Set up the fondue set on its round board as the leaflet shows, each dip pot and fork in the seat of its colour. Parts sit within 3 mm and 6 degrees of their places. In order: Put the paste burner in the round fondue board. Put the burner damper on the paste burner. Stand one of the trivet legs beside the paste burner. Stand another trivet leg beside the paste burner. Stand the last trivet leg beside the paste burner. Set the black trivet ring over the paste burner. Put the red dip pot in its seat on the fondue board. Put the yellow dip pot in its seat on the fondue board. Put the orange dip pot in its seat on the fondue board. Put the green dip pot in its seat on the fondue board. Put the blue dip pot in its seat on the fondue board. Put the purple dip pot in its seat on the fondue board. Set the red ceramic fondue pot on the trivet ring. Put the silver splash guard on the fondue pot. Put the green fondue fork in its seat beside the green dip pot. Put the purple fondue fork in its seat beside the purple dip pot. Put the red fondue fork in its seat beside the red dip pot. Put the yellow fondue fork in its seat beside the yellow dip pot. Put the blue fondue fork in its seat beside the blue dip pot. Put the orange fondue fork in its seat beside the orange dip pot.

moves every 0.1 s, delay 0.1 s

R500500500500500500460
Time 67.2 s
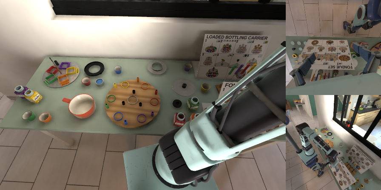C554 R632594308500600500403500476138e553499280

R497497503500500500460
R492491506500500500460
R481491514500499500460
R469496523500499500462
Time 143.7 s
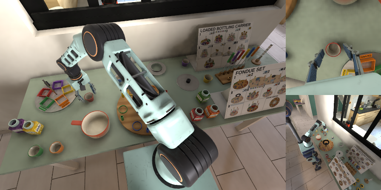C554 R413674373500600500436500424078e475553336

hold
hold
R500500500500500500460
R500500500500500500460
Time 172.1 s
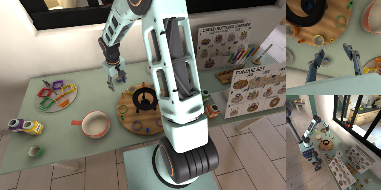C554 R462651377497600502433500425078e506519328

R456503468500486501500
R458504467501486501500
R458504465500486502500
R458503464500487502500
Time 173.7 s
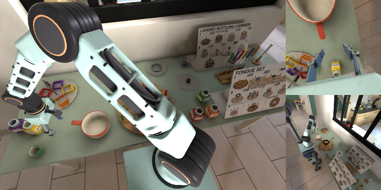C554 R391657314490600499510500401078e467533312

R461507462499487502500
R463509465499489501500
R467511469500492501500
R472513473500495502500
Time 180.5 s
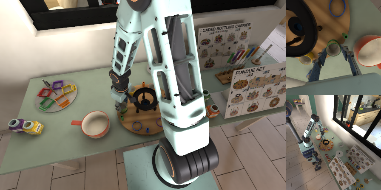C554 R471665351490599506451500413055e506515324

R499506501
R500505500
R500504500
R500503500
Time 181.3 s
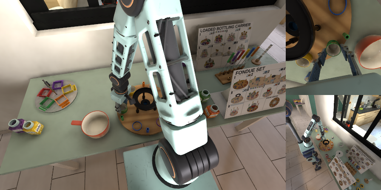C554 R470669351490599506451500413055e503518326

R500500500500500500513
hold
hold
hold
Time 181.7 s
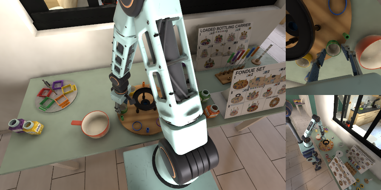C554 R470669351490599506451500413068e503518326

R500498500
R500488500
R500478501500501500509
R498476508500502500500
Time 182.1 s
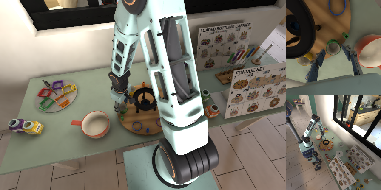C555 R470665351490599506451500413069e505517325

R496481518499503500500
R493488533499507499500
R491494543498511498500
R489500548498513497500
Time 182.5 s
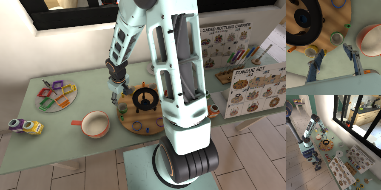C554 R468658362491599506444500417078e509514324

R490503550499513497500
R489505549499513498500
R490505549499513498500
R489506550499513498500
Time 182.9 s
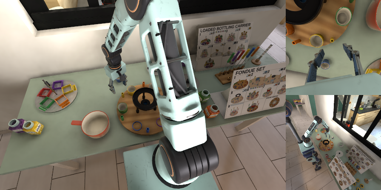C554 R463659386497600503427500431078e504527335

R489507548499512499500
R490508547499512499500
R491508546499511499500
R492508538500509499500
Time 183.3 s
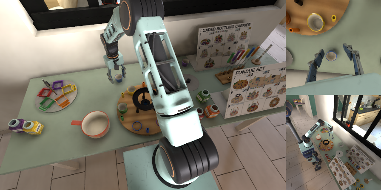C555 R459662403499600500417499444078e500539343

R493508530501506499500
R495507519501503500500
R497506512
R499504506
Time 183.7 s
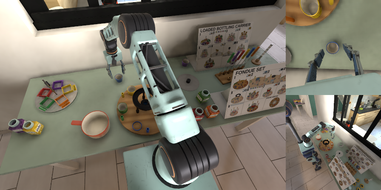C555 R457666414500600499413500451078e496552349

hold
hold
hold
hold
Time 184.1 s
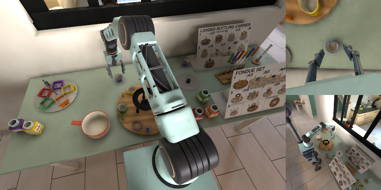C554 R456666415500600500413500451078e496554349

R501505500
R502510500
R503514500
R502515500
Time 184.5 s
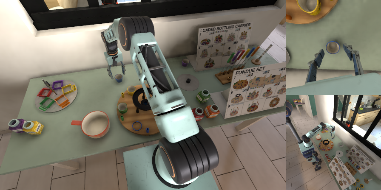C554 R457669415500600500413500451078e496555350

R500512500
R500508500
hold
R500501500
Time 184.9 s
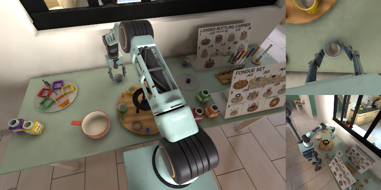C554 R457674415500600500413500451078e496558350

R500500500500500500460
R500500500500500500460
R500500500500500500460
R500500500500500500460
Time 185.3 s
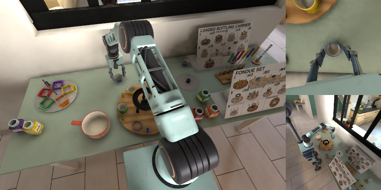C554 R457674415500600500413500451064e496558351

R500500500500500500460
R500500500500500500490
R500500500500500500490
R500496500500500500490
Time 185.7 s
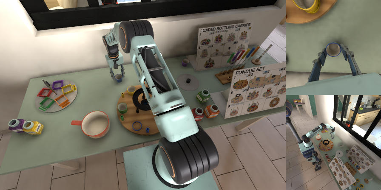C554 R457674415500600500413500451055e496558351

R499491499
R496482493
R492474486
R487469477500501500500e500469486
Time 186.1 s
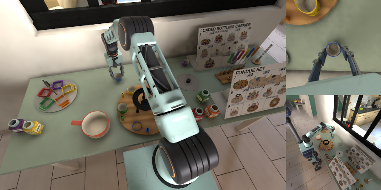C555 R456668413500600500413500451055e496555349

R483469469
R482472466499501500500
R480473464499502500500
R480475464499502499500
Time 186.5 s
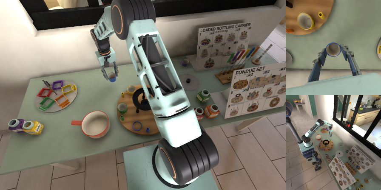C554 R449655400499600501412500452055e495540342

R480476464
R481477464499501500500
R482478467499502500500
R484482471
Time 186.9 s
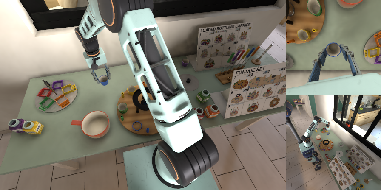C554 R439644383500600501411500455055e491527329

R487486477
R492491485
R495493491
R497497495
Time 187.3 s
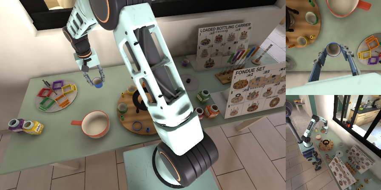C554 R436639376500600500411500455055e491523325

hold
R500500500
hold
hold
hold
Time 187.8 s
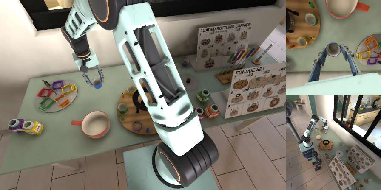C554 R435639375500600500411500455055e491523325

B500499500
B500497500
B500494500
B500490500
B500487500
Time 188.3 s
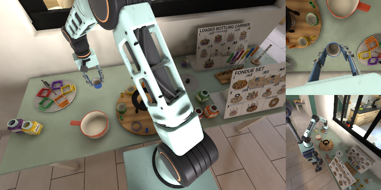C554 R435639375500600500411500455055e490523324

B500485500
B500482499
B500479499
B500475500
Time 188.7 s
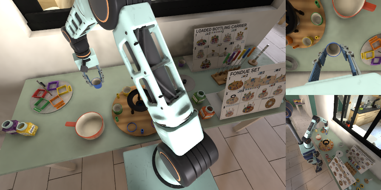C554 R435639375500600500411500455055e490523324

B500473500
B500471499
B500469499
B500467500
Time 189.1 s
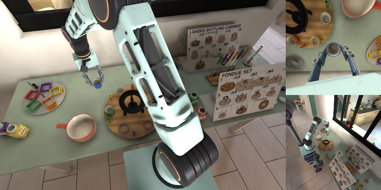C554 R435639375500600500411500455055e489523324

B500465500
B500463499
B500462499
B500461499
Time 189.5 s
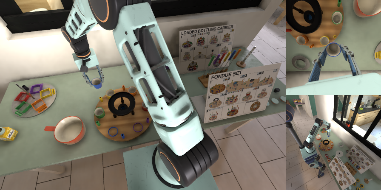C554 R435639375500600500411500455055e489523324

B500461499
B500461499
B501461500
B501461500
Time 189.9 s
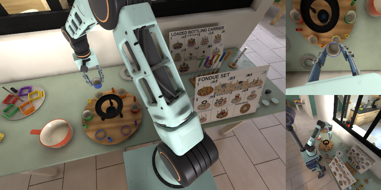C554 R435639375500600500411500455055e488523324

B500461499
B500462499
B500462499
B500463499
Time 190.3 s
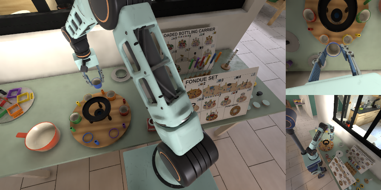C554 R435639375500600500411500455055e489523324

B500466499
B500467500
B500469500
B500471500
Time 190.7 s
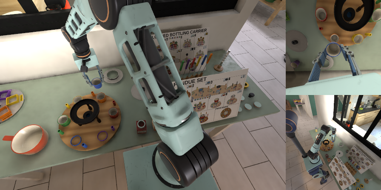C554 R435639375500600500411500455055e489523324

B500474499
B500476499
B500478499
B500481500
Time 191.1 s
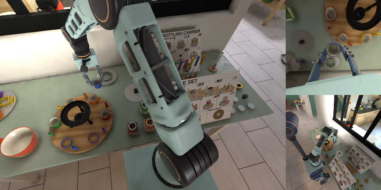C555 R435639375500600500411500455055e489523324

B500484500
B500487500
B500490500
B500494500
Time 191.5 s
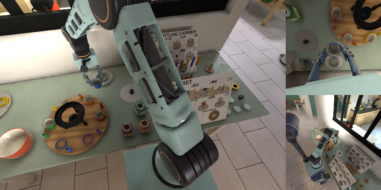C554 R435639375500600500411500455055e490523324

B500497500
hold
hold
R499500499
R495500492
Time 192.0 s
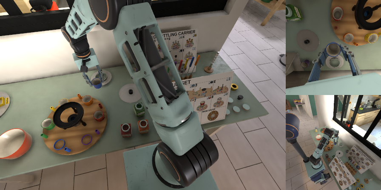C554 R435639375500600500411500455055e491523325

R490500482
R483499469
R478499459500501500500
R474500454500502500500
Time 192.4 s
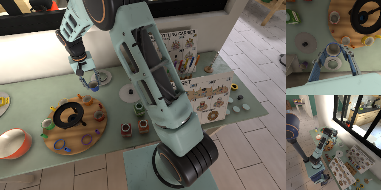C555 R430639365500600500411500455055e487520319

R473500452
R473500451499501500500
R473499452499502500500
R472500451
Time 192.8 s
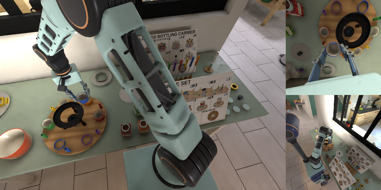C554 R420639347500600500410500457055e483519312

R472500451500501500500
R472500451500501501500
R473500451500502501500
R474500453
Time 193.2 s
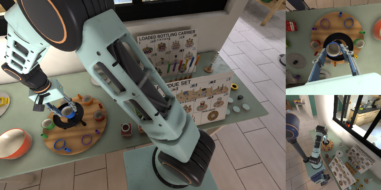C554 R408639325500600500409500459055e476519303

R474501455499501500500
R477506459499501500500
R481515466500501501500
R486530476500501501500
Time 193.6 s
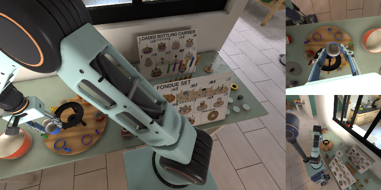C554 R397640306500600499408500461055e469521295

R491543484500502501500
R495544493
R498537496
R500525499
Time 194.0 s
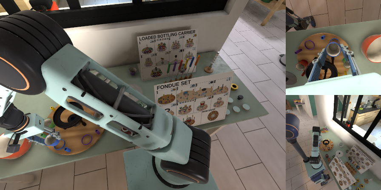C554 R392656298500600500407499463055e460530292

R500515500
R501508500
hold
hold
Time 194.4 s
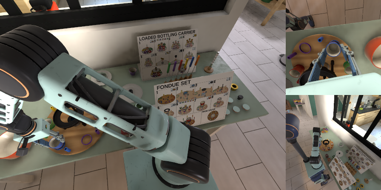C554 R392664298499600499407499463055e457534293

hold
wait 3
R497502501
R495505501
R496507501
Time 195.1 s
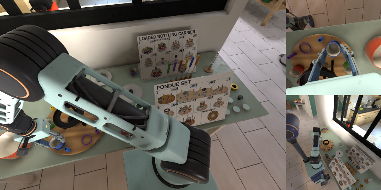C554 R392664298499600500407499463055e457534293

R499508500
R500506500
R500504500
R500503500
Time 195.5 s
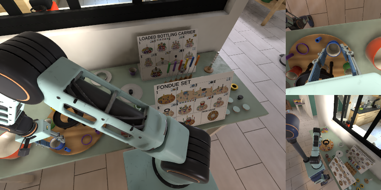C554 R391667298499600500407499463055e455537293

R500503500
hold
hold
hold
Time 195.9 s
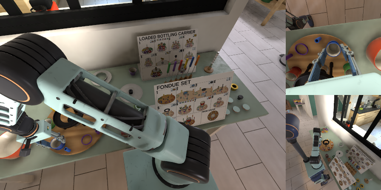C554 R391669298499600500407499463055e455537293

R500500500500500499514
hold
hold
hold
hold
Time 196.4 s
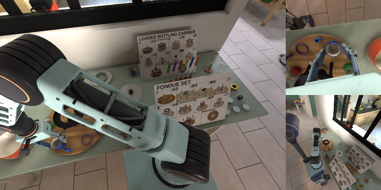C554 R391668298500600500407500463069e454538293

hold
R500494500
R500483500
R501469501500501501509
R502457503500503501500
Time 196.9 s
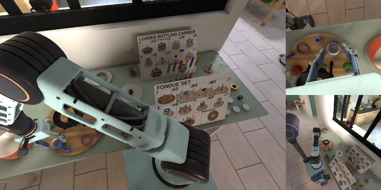C554 R391665298500600500407500463069e456536293

R505450507500506500500
R508450512501510499500
R513455521501513499500
R520462529501515500500
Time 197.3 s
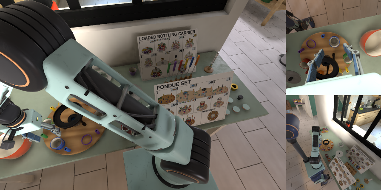C554 R393645301499600501404499471078e465524291

R525473538501515500500
R528484543501515499500
R529496543501515499500
R530504545501515499500
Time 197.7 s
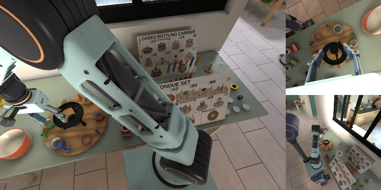C554 R403633316499600502400499493078e475516294

R529507544501515500500
R530511545501515500500e509501518
R529512544501514499500
R529513543502514499500
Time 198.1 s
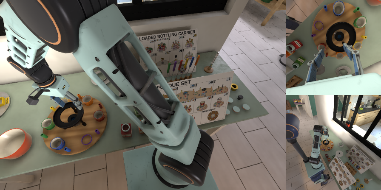C554 R416636336499600504401499516078e480515300

R529512544502515499500
R529512543501515499500
R530512545501515500500
R530513545502515500500
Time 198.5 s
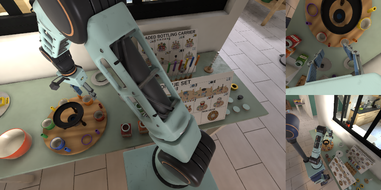C554 R428641355502600505407500537078e481517308

R529512543502515499500
R529512544502515499500
R529512543501514499500
R530512544501515499500
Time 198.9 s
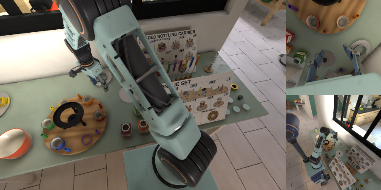C554 R441647374504600506418500557078e482522316

R529512544502515499500
R529513543502515499500
R530512543501515499500
R529513545501515499500
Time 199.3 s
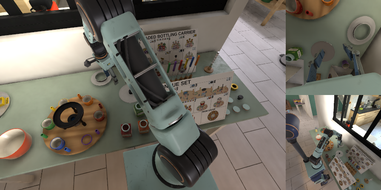C554 R454652393507600506433500574078e483530327

R529513544502514499500
R529513543502514499500
R529513543501514500500
R528514542501512500500
